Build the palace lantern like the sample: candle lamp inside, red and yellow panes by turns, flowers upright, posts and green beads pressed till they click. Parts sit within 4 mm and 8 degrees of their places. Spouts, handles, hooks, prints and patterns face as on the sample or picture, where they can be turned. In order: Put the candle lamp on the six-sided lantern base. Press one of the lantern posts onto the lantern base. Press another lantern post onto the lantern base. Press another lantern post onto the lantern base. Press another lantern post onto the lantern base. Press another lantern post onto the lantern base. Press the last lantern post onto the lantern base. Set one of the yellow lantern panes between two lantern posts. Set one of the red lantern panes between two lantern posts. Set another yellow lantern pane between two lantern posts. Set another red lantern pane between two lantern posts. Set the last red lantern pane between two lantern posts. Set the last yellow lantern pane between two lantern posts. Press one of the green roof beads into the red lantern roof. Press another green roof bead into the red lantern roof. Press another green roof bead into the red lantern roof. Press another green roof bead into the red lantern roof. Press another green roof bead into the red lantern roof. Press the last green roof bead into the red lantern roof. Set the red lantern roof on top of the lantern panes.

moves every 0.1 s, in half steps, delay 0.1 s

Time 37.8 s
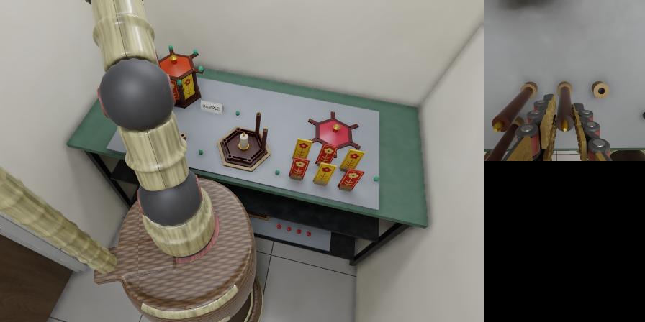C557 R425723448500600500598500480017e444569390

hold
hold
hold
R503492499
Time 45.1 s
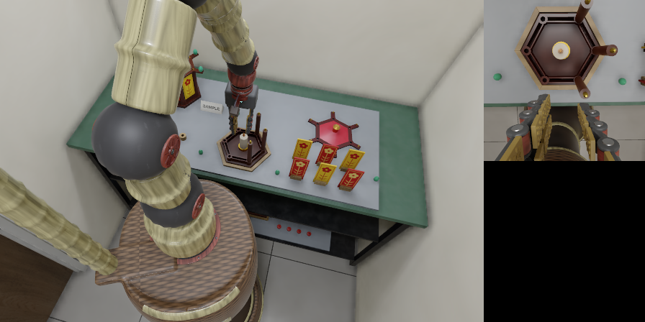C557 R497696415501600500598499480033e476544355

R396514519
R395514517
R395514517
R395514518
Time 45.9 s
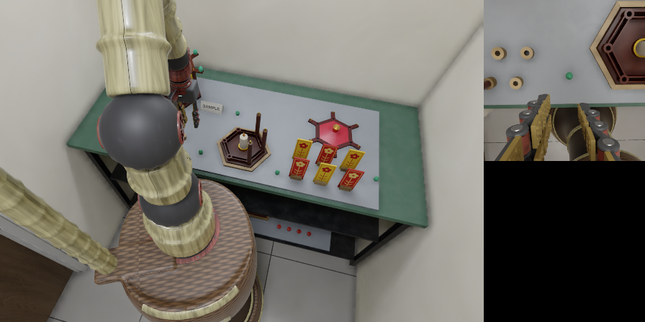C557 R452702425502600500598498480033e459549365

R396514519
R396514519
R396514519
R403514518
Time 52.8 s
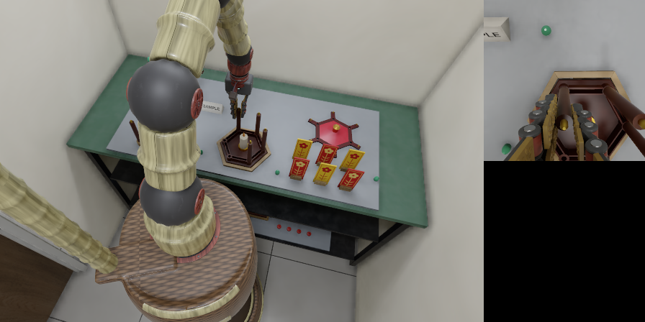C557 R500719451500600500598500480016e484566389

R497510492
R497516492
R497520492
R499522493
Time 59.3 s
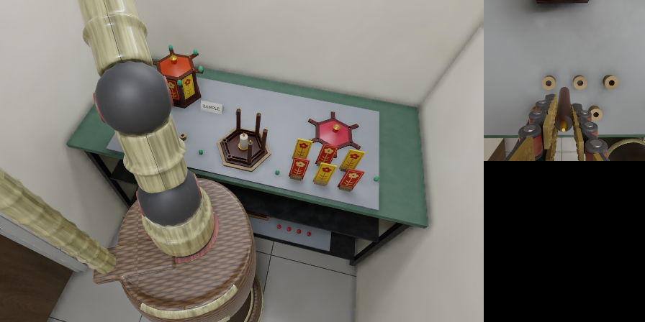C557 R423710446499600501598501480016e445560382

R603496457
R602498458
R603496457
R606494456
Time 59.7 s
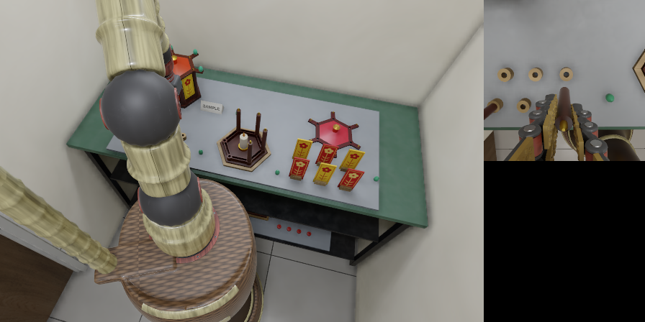C557 R445710437499600501598501480016e456555377

R606496454
R606496456
R605496457
R605498457
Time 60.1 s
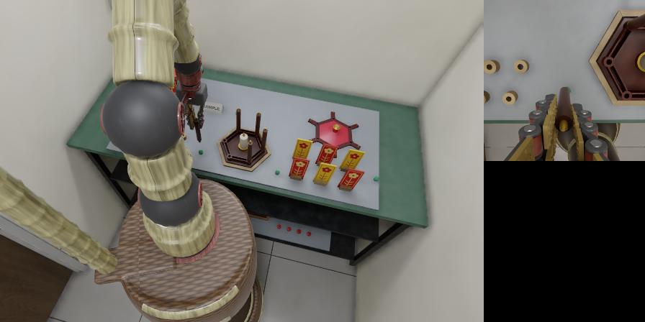C557 R467710427499600501598501480016e467552371

R603502457
R599504457
R582512465
R558518475
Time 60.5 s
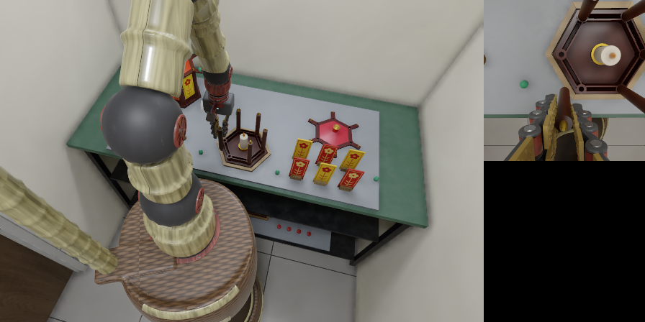C557 R488711418499600501598501480016e477551367

R530512486
hold
R500498500
hold
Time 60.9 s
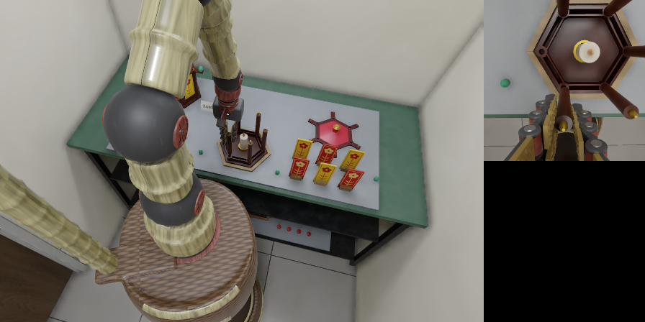C557 R492713417500600500598500480016e479552368

hold
R499502497
R498506499
R498508499
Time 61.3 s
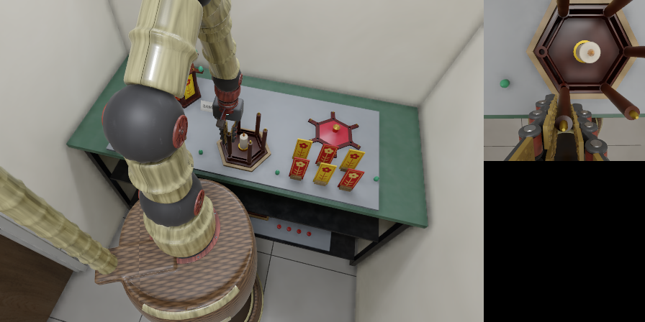C557 R492714417500600500598500480016e479553369

R498508499
R499508497
R499508497
R499508497
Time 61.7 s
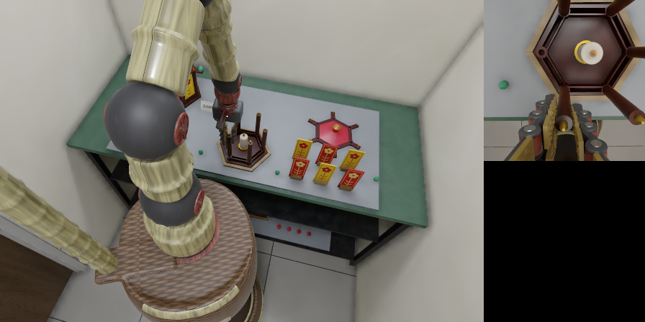C557 R491717417500600500598500480016e480554371

R499508497
R501508498
R501508498
R499508497
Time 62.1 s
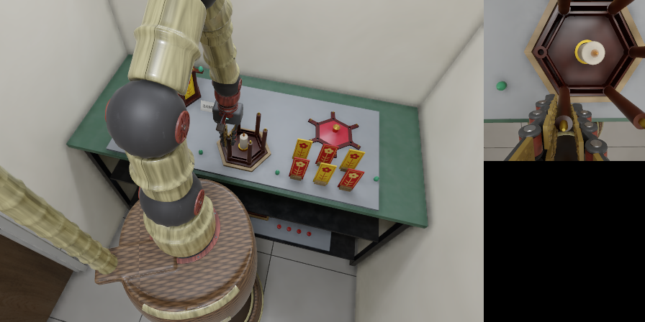C557 R491719417500600500598500480016e480556373

R500508496
R498510495
R498514495
R499518493
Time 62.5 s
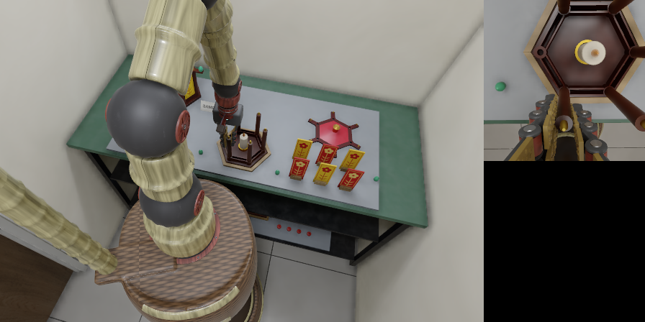C557 R491720417500600501598500480016e480556373

R500498500
hold
hold
hold
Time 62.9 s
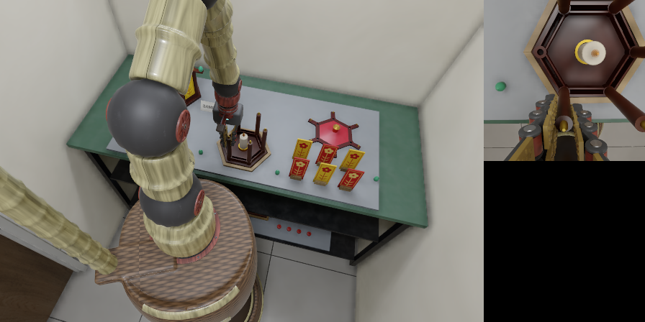C557 R491720417500600500598500480016e480556373

hold
hold
R499498497
R499496497
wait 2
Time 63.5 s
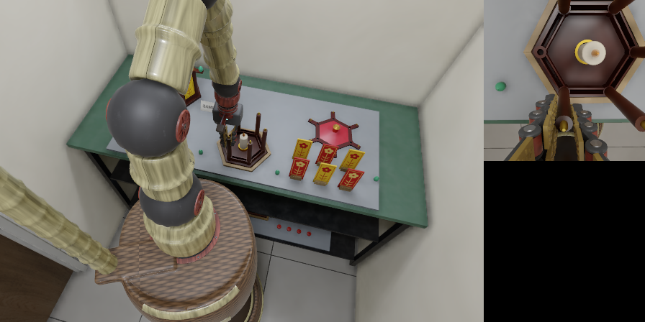C557 R491720417500600500598500480016e480556373

hold
hold
R500494496
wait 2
R499496497
hold
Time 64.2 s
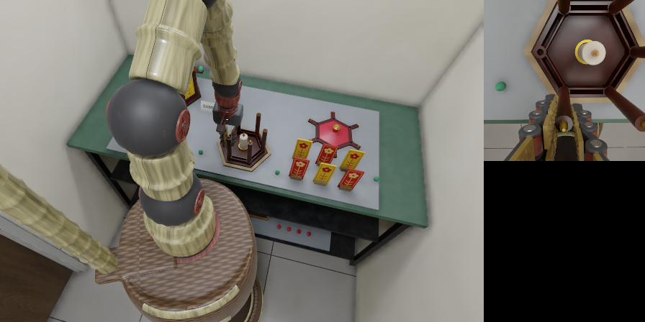C557 R491720417500600500598500480016e480556373

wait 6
R499496497500500500514
hold
hold
hold
hold
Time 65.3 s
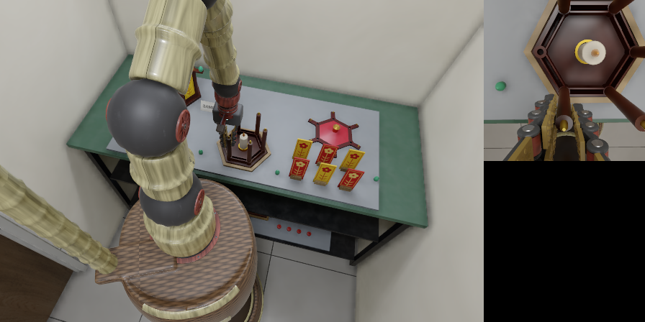C557 R491720417500600500598500480024e480556373

hold
hold
R499478497
R499444497
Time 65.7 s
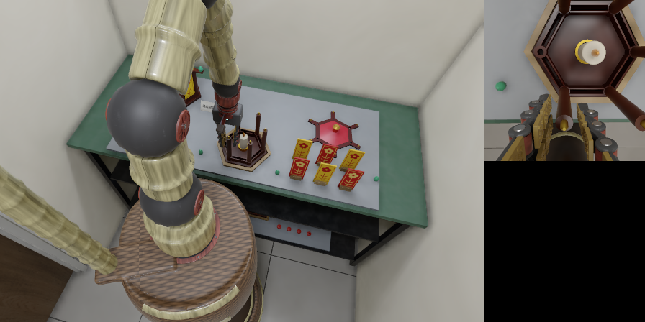C557 R491719417500600500598500480030e480555372

R499414497
R497400497500500500503
R478410501
R446432510
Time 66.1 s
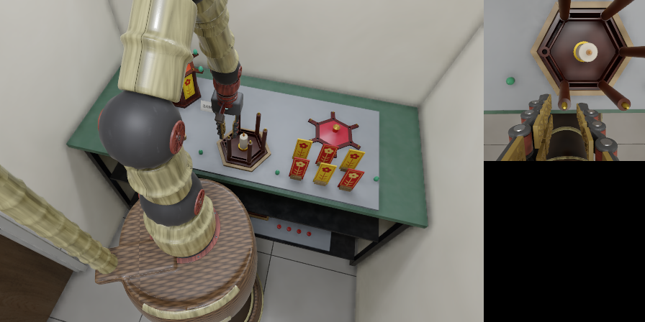C557 R489699417500600501598500480030e475545358

R419466516
R405496519
R399512518
R399516518
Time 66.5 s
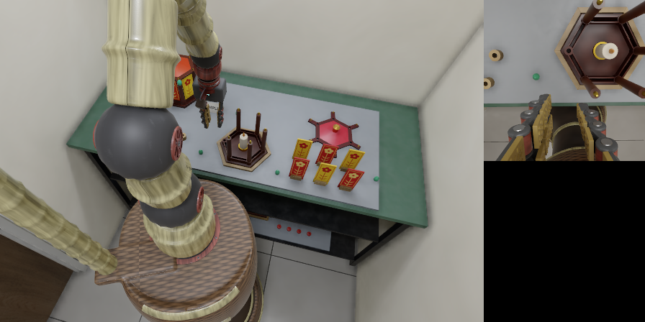C557 R473696421501600500598499480033e468544358

R399514518
R400514516
R400516516
R399516518
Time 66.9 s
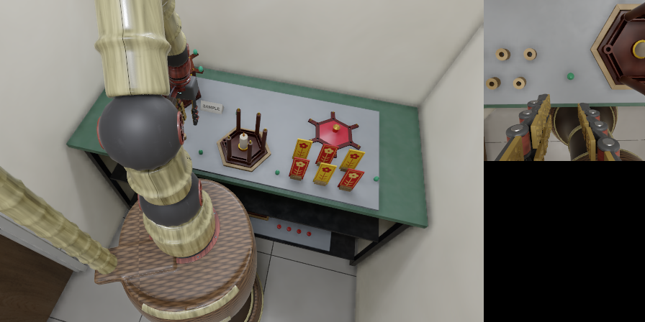C557 R451699425501600500598499480033e459547364

R398516520
R399516518
R401516519
R401516519
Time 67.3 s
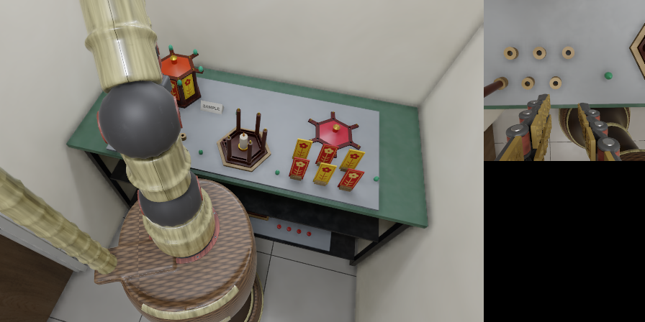C557 R429703430501600500598499480033e448551370

R401516519
R401514519
R408514518
R418512515
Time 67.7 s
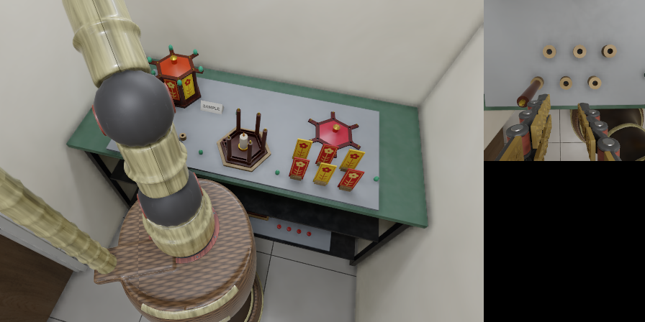C557 R407707434501600500598499480033e437557376

R447508508
R480502502
hold
R503496497
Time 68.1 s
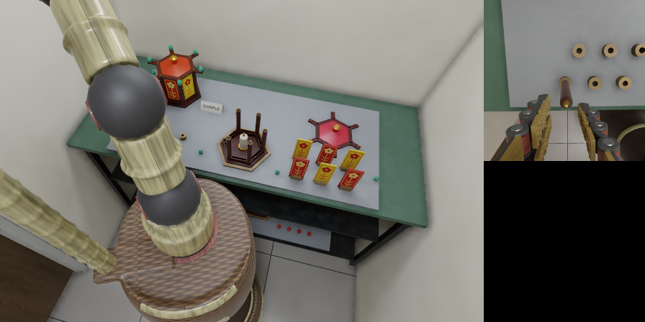C557 R397709436501600500598499480033e433560377

hold
hold
hold
R504498500
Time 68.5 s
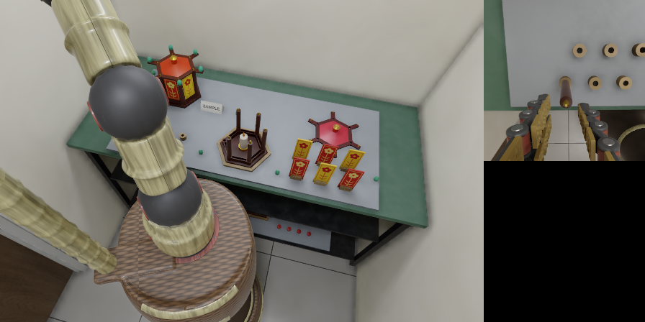C557 R397709436500600500598500480033e433560377

R504498500
hold
hold
R505520498
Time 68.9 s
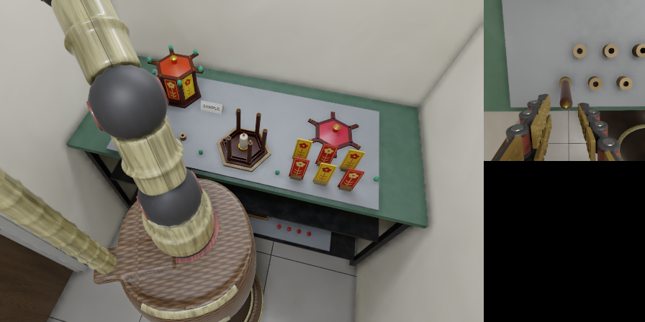C557 R398709437500600500598500480033e433560377

R507546499
R505558498
R502550501500500500490
R503534499
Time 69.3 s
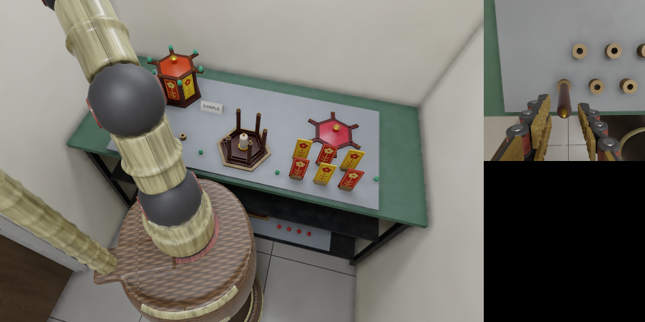C557 R398719437500600500598500480033e430567383

R503518497
R503504497
hold
hold
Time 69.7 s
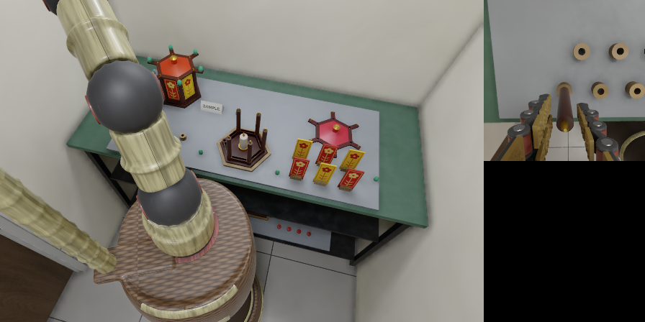C557 R398723437500600500598500480023e429568384

R501498498500500500477
hold
hold
hold
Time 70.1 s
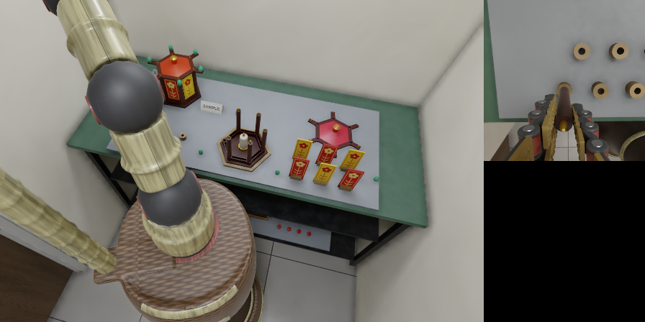C557 R398723437500600500598500480016e429568384

hold
hold
R503492499
R505468498
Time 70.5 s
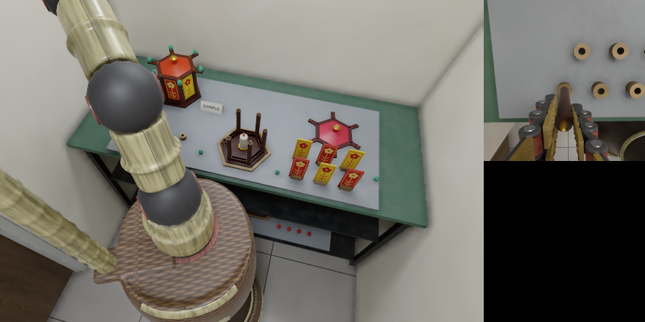C557 R398723437500600500598500480016e429568384

R512440498500498500500
R538426498500490500500
R570430499500482500500
R596450499500474500500
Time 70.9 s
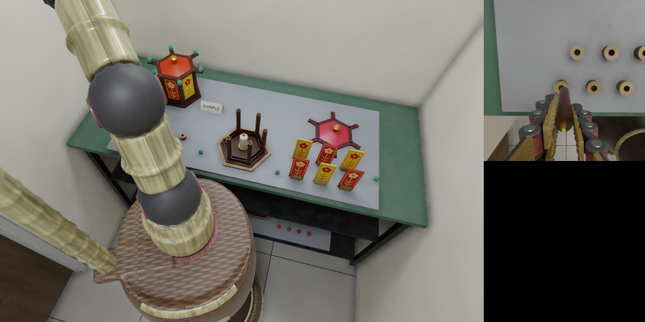C557 R403711436500600500599500485016e437559377

R607472499498470499500
R611488499498470499500
R613494500499468497500
R614498498501468498500
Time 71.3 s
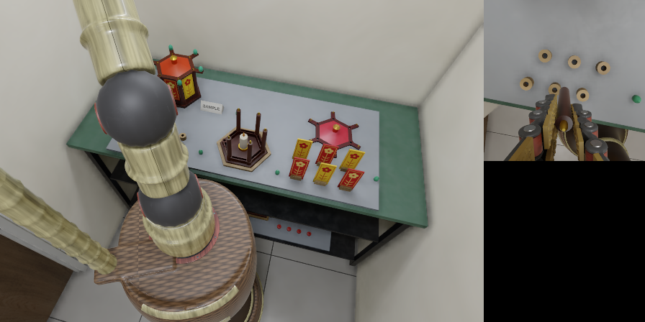C557 R429706437499600500599501510016e449554375

R614502498501468498500
R614506498501468498500
R614506498499468497500
R614506498499468497500
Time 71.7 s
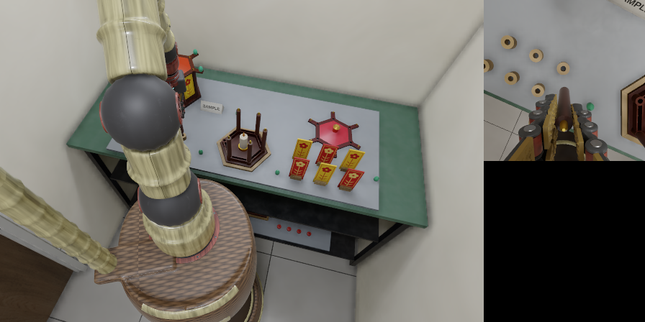C557 R450707436499600500595501531016e461553375

R614508498501468498500
R614512498501468498500
R609514498502470496500
R587520500502476496500
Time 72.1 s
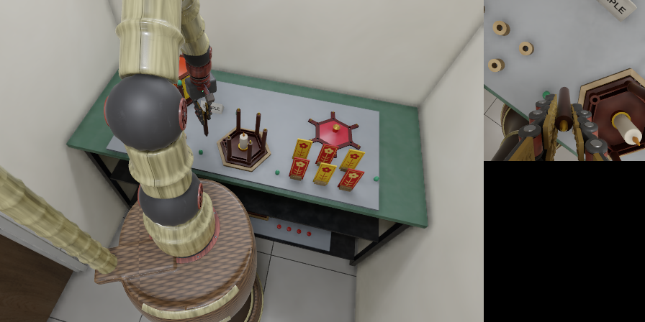C557 R477710436499600500584501555016e472554377

R561524500499482497500
R531516498499488497500
R510504498
hold
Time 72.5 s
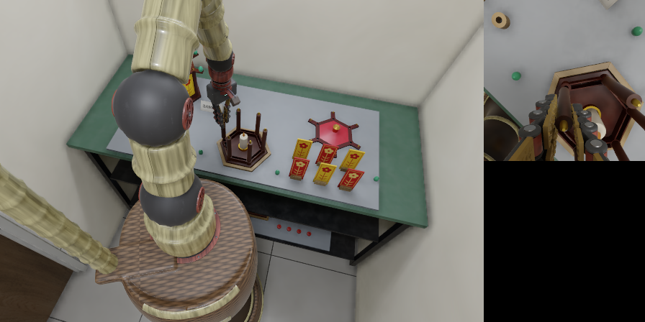C557 R486713436500600500578500562016e476557379

hold
hold
hold
R500500500
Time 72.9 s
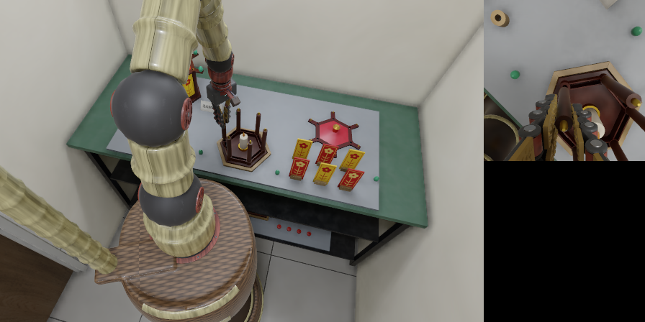C557 R486713436500600500578500562016e476557379

R501504498
R501508498
R501510498
R501508498
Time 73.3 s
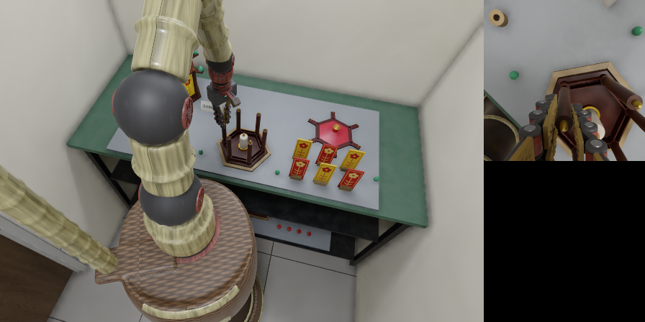C557 R486715436500600500578500562016e477558380

R499508497
R499508497
R501508498
R501506498
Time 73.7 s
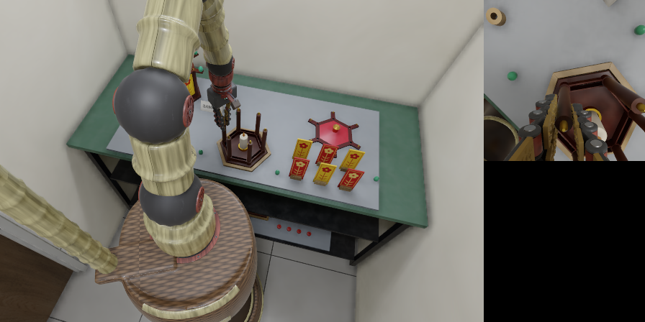C557 R486718436500600500578500562016e477560382

R499508497
R499508497
R499508497
R500510496
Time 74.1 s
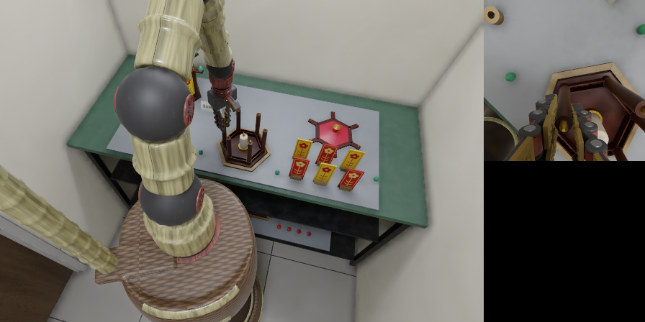C557 R486719436500600500578500562016e477561383

R500514494
R499518491
R499522491
R500498500500500500500
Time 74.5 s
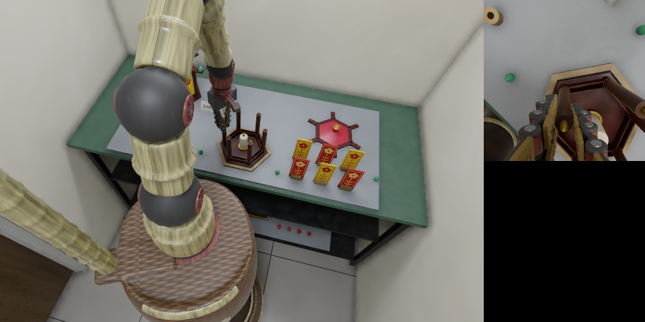C557 R486720436500600501578499562016e477561383

R501498498
hold
hold
hold
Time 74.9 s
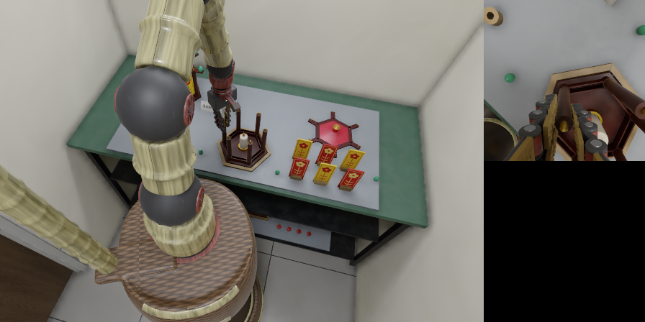C557 R486720436500600500578500562016e477561383

hold
R500496496500500500514
hold
hold
hold
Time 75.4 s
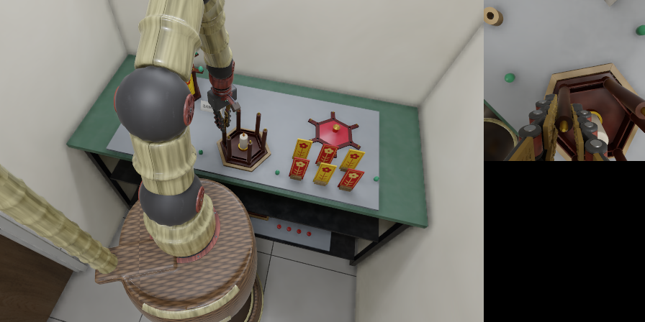C557 R486720436500600500578500562018e477561383

hold
hold
hold
hold
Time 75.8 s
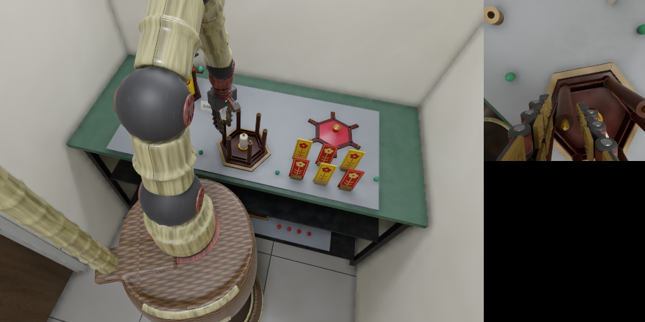C557 R486720436500600500578500562030e477561383

R501492498
R499464497500494500500
R499430497500488500500
R501402498500482500500
R509396495500480500492
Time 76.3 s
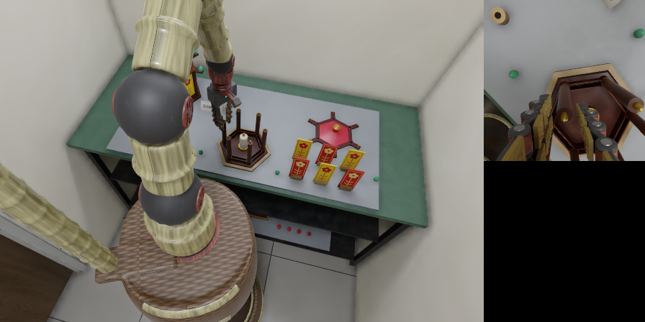C557 R486707436500600500573500568030e476553375

R541420489500480500500
R577456483498478499500
R600488479497478501500
R607508478498480499500
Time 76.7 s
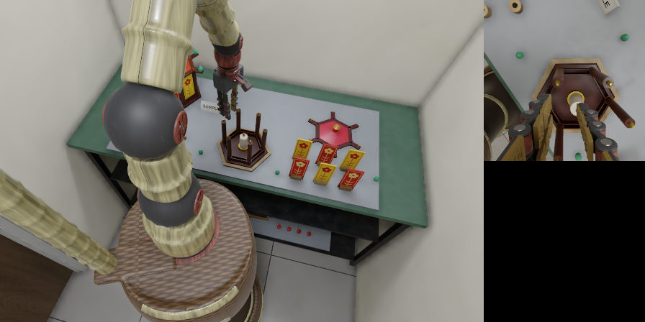C557 R497696433500600500563500578025e481548367

R608518476501480498500
R607520473501478498500
R608518472499478497500
R607518473499478497500
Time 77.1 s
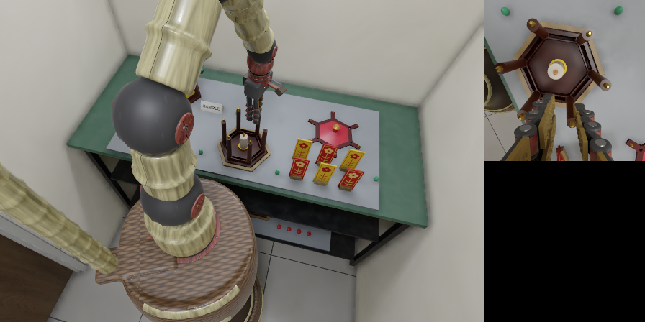C557 R520700429499600500550500587022e492551368

R605520473501478498500
R606522475501480498500
R606522475499480497500
R602526474499478497500
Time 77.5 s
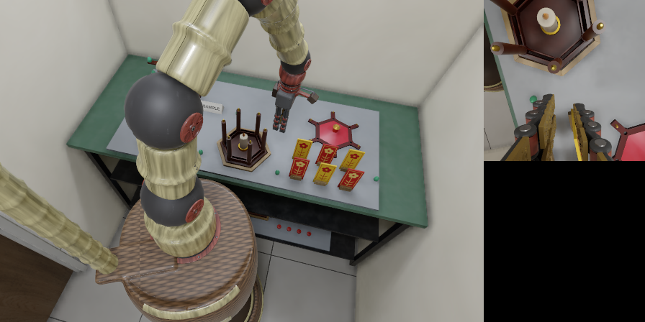C557 R543704423499600500536500593022e505556369

R588530476502480496500
R571530482502484496500
R540518489
R513504495499496497500
